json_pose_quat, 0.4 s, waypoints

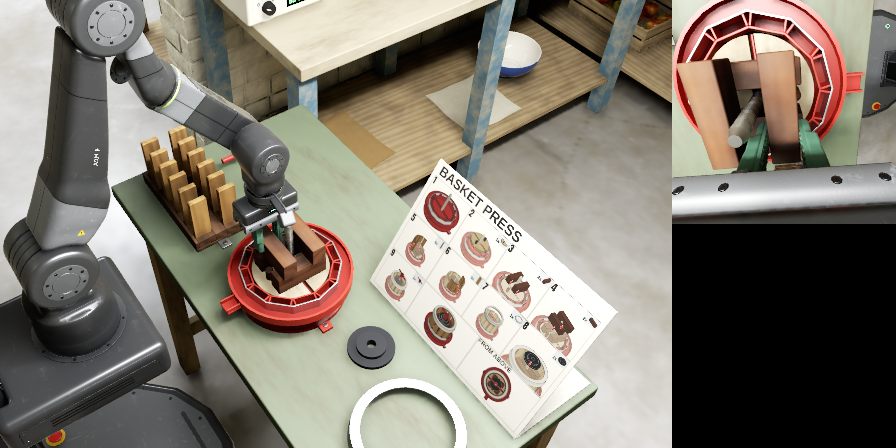R 422 -61 143, 0 0 -100, -100 1 0, 29. Base. Camera -5 -865 1210, 39 54 -75, 82 -58 1
{"arm": {"position": [0.422, -0.061, 0.143], "rotation": [0.000, -0.705, 0.709, 0.003], "gripper": 0.029}, "base": [0.000, 0.000, 0.000]}

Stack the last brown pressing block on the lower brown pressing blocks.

{"arm": {"position": [0.421, -0.060, 0.143], "gripper": 0.044}}
